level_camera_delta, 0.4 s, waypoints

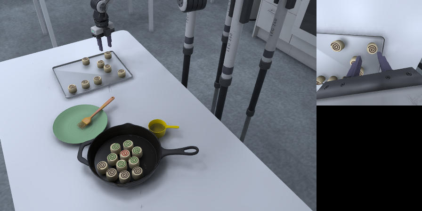R -278 760 1272, 0 100 0, 70 0 71, 46. Base. Camera 1590, 0 68 73, 100 0 0

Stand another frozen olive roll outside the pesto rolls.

R503517512500500500500
